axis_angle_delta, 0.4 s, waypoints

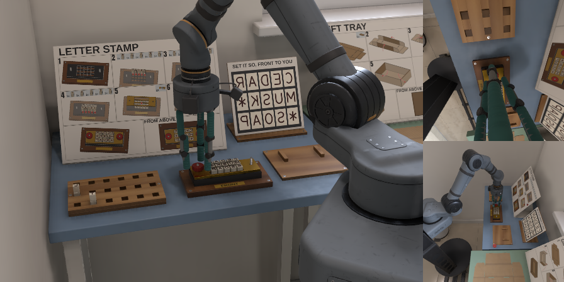R 521 -198 62, 0 0 -100, 98 -22 0, 40. Base. Camera -56 813 658, 43 -80 -43, -89 -46 -2

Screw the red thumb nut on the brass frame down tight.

position: 0.0 0.0 0.0; rotation: 0.00 0.00 1.00 48.1
base: 0.0 0.0 0.0
